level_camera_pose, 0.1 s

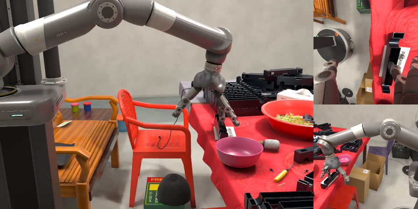R 156 452 1240, -20 98 1, 98 20 -7, 145, tips 0 -93 176, 30 125 157, 0 75 183, -30 125 157. Camera 514, -1 31 95, 100 2 0
R539613560480598501598520493145t500500500i500500500m500500500r500500500

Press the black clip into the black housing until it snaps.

R539611560480598501598521493152m500512496
